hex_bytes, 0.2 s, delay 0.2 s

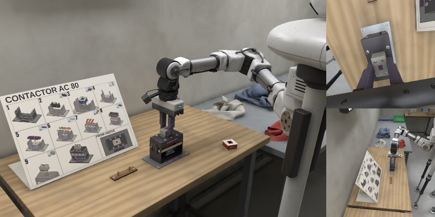R 23 495 1036, -1 100 0, -69 0 73, 27. Base. Camera 1465, 1 37 93, 100 -2 0

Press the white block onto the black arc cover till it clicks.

8017FF848800800800D9E800800800
